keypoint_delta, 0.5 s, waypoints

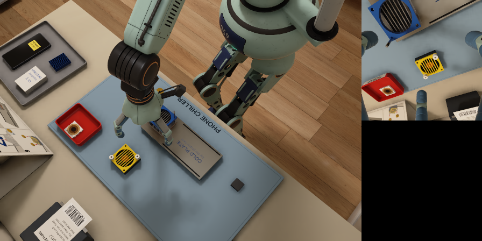R -89 756 377, 0 100 0, -18 0 -98, 121, tips 0 -69 147, 59 34 147, -59 34 147. Base. Camera 888, -1 89 46, 100 1 0

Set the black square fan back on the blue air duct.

R450534467531500450468498545t500513500i484491500m516491500 B500500500
